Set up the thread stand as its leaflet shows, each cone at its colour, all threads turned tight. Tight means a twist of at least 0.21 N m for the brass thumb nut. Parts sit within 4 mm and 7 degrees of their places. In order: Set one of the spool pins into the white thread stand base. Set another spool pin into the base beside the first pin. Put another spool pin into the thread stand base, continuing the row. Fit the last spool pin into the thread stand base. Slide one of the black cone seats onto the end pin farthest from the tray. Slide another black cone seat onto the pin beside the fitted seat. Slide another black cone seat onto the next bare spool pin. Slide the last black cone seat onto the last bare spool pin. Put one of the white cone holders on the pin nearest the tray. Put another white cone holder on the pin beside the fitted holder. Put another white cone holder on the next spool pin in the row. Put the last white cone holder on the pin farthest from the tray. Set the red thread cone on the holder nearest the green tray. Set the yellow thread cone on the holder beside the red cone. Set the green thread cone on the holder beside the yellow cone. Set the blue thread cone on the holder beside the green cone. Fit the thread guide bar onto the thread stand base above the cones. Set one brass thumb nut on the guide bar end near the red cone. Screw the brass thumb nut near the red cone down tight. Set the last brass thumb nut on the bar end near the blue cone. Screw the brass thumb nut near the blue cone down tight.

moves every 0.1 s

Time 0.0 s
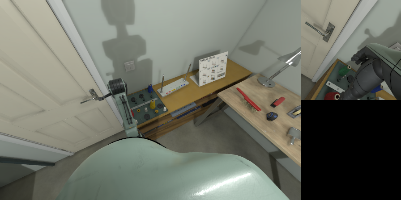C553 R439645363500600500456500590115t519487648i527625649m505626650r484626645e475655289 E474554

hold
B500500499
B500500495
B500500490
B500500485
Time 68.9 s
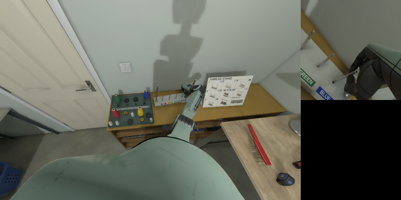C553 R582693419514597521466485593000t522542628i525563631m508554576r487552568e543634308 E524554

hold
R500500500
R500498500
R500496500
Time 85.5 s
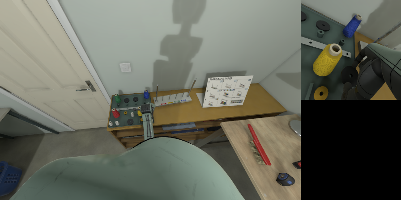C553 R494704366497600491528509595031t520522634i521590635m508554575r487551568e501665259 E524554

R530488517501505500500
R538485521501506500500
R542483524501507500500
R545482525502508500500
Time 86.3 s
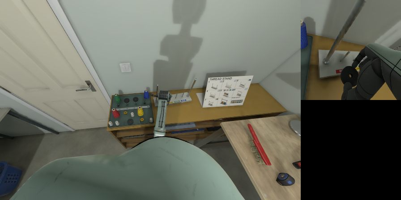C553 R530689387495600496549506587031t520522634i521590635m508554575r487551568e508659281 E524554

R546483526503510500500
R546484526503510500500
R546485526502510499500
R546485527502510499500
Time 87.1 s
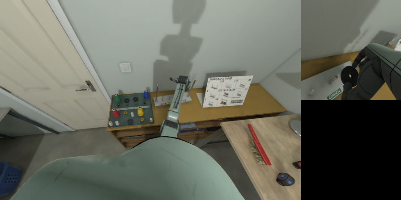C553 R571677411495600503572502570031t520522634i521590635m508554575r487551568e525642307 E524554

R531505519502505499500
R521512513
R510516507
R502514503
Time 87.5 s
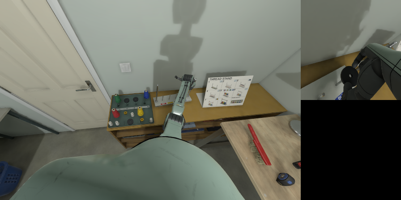C553 R581681417495600504575501566031t520522634i521590635m508554575r487551568e531636312 E524554

R499509500
hold
hold
hold
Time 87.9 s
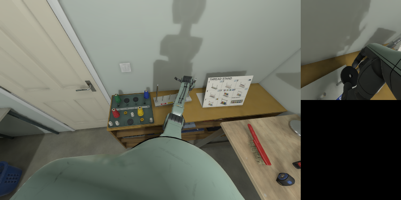C553 R581684417496600505575500566031t520522634i521590635m508554575r487551568e530636312 E524554

R499504500
R498508501
R499509501
R500509500
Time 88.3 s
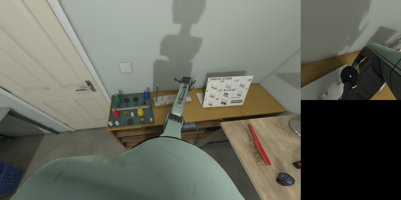C553 R581686417496600505575500566031t520522634i521590635m508554575r487551568e530636312 E524554

R500512499
R500515500
R500522500
R500528500
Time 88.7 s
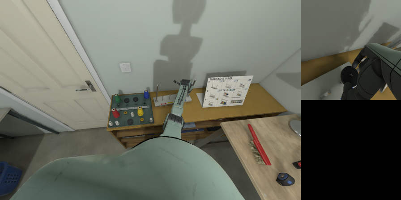C553 R581694417495600505575500566031t520522634i521590635m508554575r487551568e530637312 E524554

R500529500
R500526500
R500521500
R500514500
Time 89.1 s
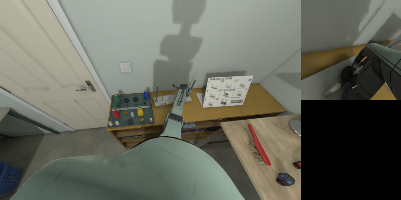C553 R581706417495600505575500566031t520522634i521590635m508554575r487551568e530636313 E524554

R500507500
R500504500
hold
hold
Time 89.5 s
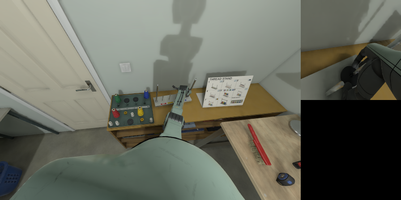C553 R581708417495600505575500566031t520522634i521590635m508554575r487551568e531635313 E524554

hold
Rt501507498i501493498
Rt500502500i500498500
R500499499t500500501i500500501
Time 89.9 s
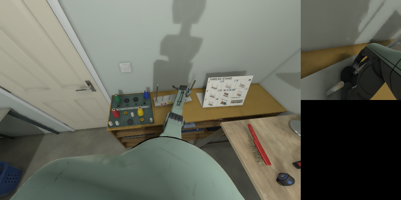C553 R581708417496600505575500566031t521522634i521590635m508554575r487551568e531635313 E524554

R500498500t499499502i499501502
R500496500t498499503i499501503
R499494500t498500502i499501503
R499488500t499497504i499503504m500499506r500498505
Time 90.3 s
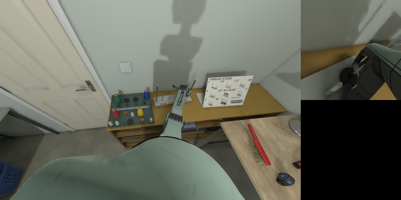C553 R581706417496600505575500566033t519521637i520592638m508554575r487551568e530636313 E524554

R500480500i499503503m500498509r500497508
R500469500t501497502i499503502m500498509r500497508
R500459500t501497501m500500507r500499507
R496455499i500501500m500500505
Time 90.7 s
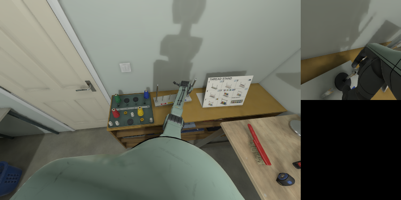C553 R581693417496600505575500566037t520517639i520595641m508552585r487548576e530637311 E524554

R490455497m500501504r500500503
R478459493499499501500
R467464489498498501500r500500501
R459469486498498500500
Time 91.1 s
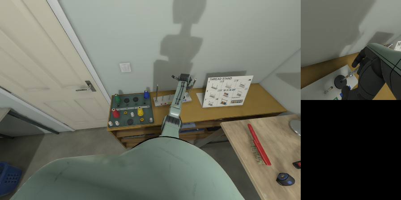C553 R571675414495600505574500567039t520516640i520596641m508553589r487548579e526640310 E524554

R456472486498498500500
R455475486498498501500
R454476486498498501500
R453476486498498501500
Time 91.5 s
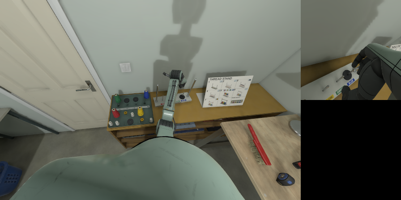C553 R552663408495600504572501569039t520516640i520596641m508553589r487548580e517644307 E524554

R452477486497498501500
R452478488497498501500
R451479490498497501500
R450482494498497500500
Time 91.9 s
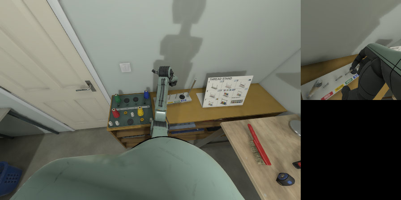C553 R531653402495600501570503572039t520516640i520596641m508553589r487548580e509645307 E524554

R448486500497498500500
R448492510497498501500
R449500518498497501500
R452510521498497501500
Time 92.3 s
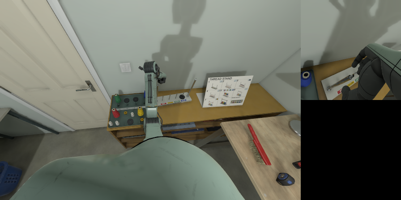C553 R508650405495600498567505574039t520516640i520596641m508553589r487548580e498642312 E524554

R456518521
R459525519499498500500
R460532515
R461536512500498501500
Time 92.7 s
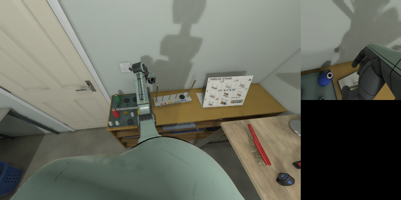C553 R489660413495600495565507575039t520516640i520596641m508553589r487548580e490639314 E524554

R463538509500498501500
R465540504500498501500
R466541500
R467543497500499501500
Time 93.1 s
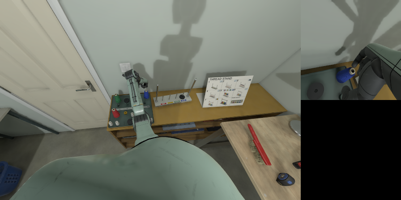C553 R473678415494600493563509577039t520516640i520596641m508553589r487548580e483639312 E524554

R469543495500499500500
R473541495500499500500
R477538496
R483533497
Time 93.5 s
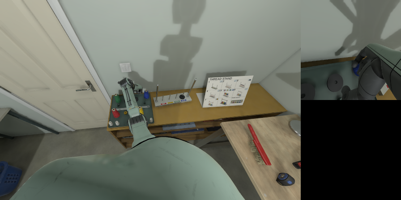C553 R461696413495600492562509578039t520516640i520596641m508553589r487548580e478639311 E524554

R489528497
R494521498
R499515499
R501507500
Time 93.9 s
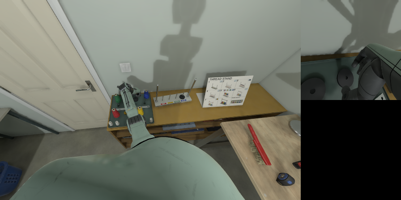C553 R457706413495600493562509578039t520516640i520596641m508553589r487548580e477638311 E524554

R501502500
hold
R500500500
R500499500500499500500
R500493500500496500500
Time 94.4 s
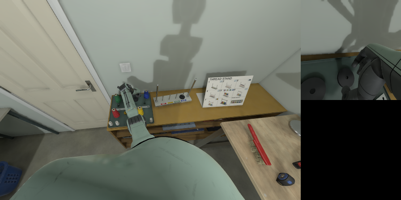C553 R457707413494600493562509578039t520516640i520596641m508553589r487548580e477639310 E524554

R500488500500493500500
R500493500500492500500
R500502499500492500500
R500508499
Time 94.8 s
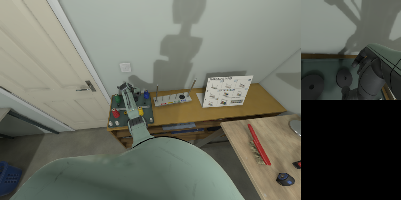C553 R457704413495600492552509585039t520516640i520596641m508553589r487548580e478641309 E524554

R500509500
R500506500
hold
hold
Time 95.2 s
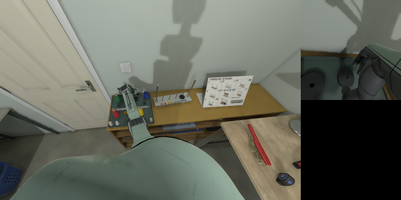C553 R458707412495600492552509585039t520516640i520596641m508553589r487548580e479641308 E524554

hold
R500506500
R500512500500499501500
R500512500
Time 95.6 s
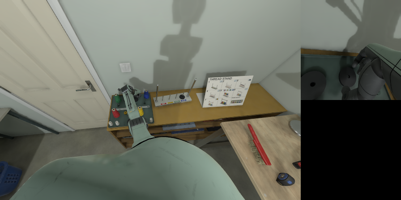C553 R458710412495600492551509586039t520516640i520596641m508553589r487548580e479641308 E524554

R500509500500500500500
R500505500
R500503499
R500503499
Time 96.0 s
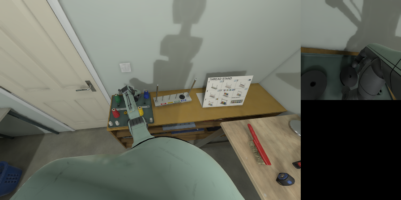C553 R457712413495600493551509585039t520516640i520595640m508553589r487548580e479641309 E524554

hold
Ri500501501
hold
Rt500502497i500499497
R500505499t500502500i500499500
R500508499t501506499i501494499m500500498r500500498
R500507499t501510498i501490498m500500496r500500496
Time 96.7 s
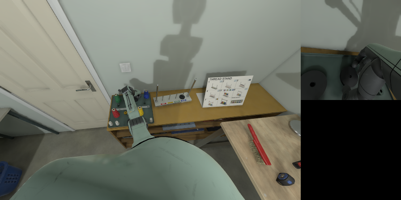C553 R458712413495600493551508585036t520518639i520593639m508553589r487548579e478641309 E524554

R499508498t501512497i502489498
Rt500508498m500500496r500500496
Rt500503499i500497500m500500496r500500497
Rt501501500i500498500m500500496r500500497
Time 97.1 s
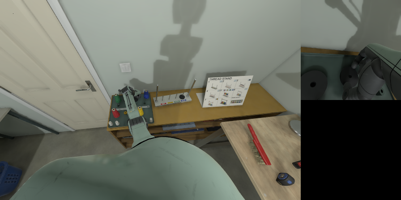C553 R457713413495600493551509585029t520523637i521589638m508553584r487548574e478640310 E524554

Rt501503499i500497499m500500496r500501497
R500506498t501504498m500500496r500501497
Rt501503498i501498498r500501497
Rm500501497
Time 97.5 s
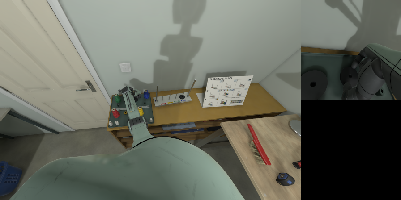C553 R457713413495600493551509585030t520522636i521589636m508553579r487549571e478640309 E524554

Rt501507498i501494498r500501498
Rt501508499i501493499r500502499
Rt501509497i501492497r500502499
R500503499m500500499r500501499
hold
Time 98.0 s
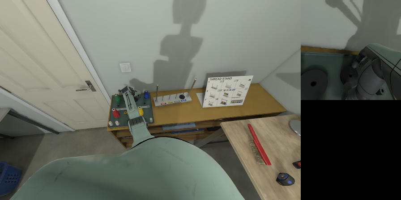C553 R457713413495600493551509585030t520522634i521589634m508554577r487551569e478640309 E524554

R500501499
R500499499
hold
R500498500
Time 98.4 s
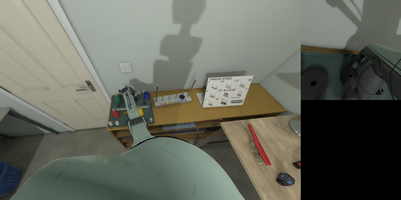C553 R457713412495600492551509585030t521522634i521589634m508554576r487551568e479640309 E524554

R500497500
R500497500
R500498500t501510497r499500499
R500497500
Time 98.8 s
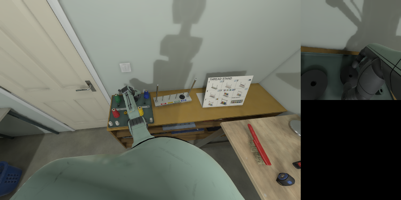C553 R457712412495600492551509585030t520522634i521589634m508554576r487551568e479641309 E524554

R500496500
R501495500
R500495500
R500493500
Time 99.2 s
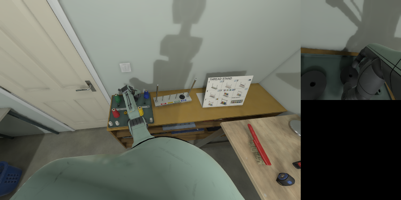C553 R457710412495600492551509585030t521522634i521589634m508554576r486551567e479641309 E524554

R500492500
R500491499
R500489500
R500490500
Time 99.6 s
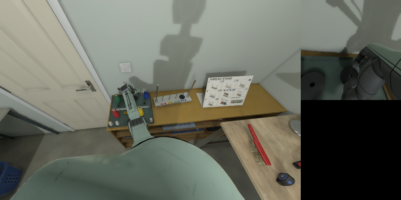C553 R457706412495600492551509585030t521522634i521589634m508554576r486551567e479641308 E524554

R500492500
R500496500
hold
hold
hold
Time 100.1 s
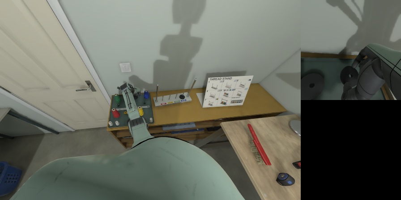C553 R457704412495600492551509585030t521522634i521589634m508554576r486551567e479641308 E524554

R506494493500499500500
R513488485
R519484478500498500500
R524481475500497500500
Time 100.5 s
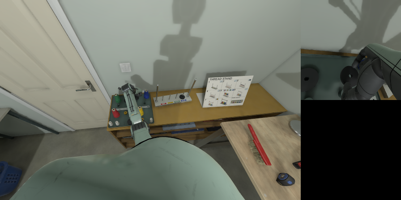C553 R462699407495600493549509586030t521522634i521589634m508554576r486551567e483647301 E524554

R529480473501496501500
R532480471501495501500
R537480470500495500500
R540482471500495500500
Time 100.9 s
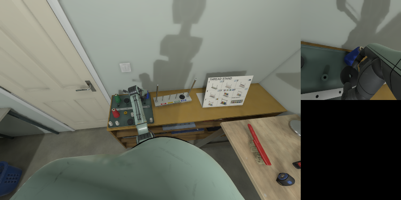C553 R476690394495600494543507590030t521522634i521589634m508554576r486551567e491656289 E524554

R542485471500494500500
R543487470500494500500
R544489472501494500500
R546491475501493500500
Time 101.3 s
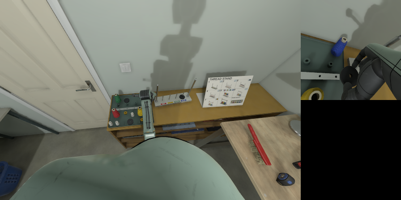C553 R495684382495600496535506594030t521522634i521589634m508554576r486551567e499661276 E524554

R547491483501493500500
R549491494501493501500
R549492507501493501500
R547493519501494500500
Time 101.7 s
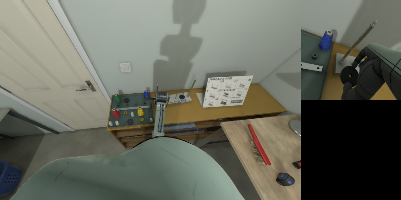C553 R516680379493600497524504597030t521522634i521589634m508554576r486551567e506662274 E524554

R545493527501494499500
R543493530501494500500
R542494531502495500500
R542494531502495500500
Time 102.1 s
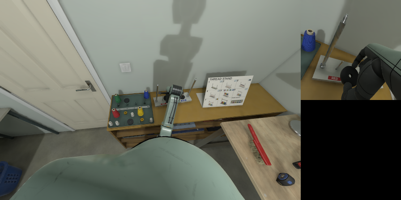C553 R536677391493600498515503599030t521522634i521589634m508554576r486551567e516656288 E524554

R541495532502495500500
R540497533502496500500
R538500531502497500500
R534503528502497500500
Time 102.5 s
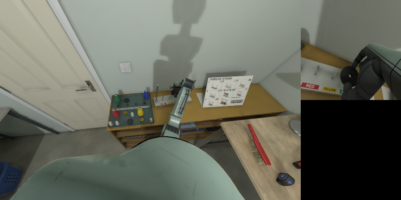C553 R554676405492600499508501600030t521522634i521589634m508554576r486551567e527646301 E524554

R527509523
R520514517501500499500
R511516510
R503515504
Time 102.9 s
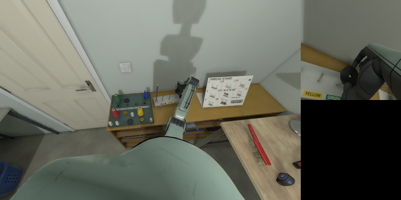C553 R563681413492600500506501600030t521522634i521589634m508554576r486551567e533639307 E524554

R499511500
hold
hold
R498504500
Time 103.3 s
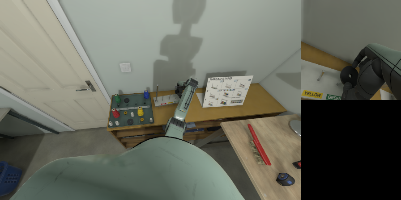C553 R564684413493600500506500600030t521522634i521589634m508554576r486551567e533640307 E524554

R498508501
R498509501
R499508500
R499512499
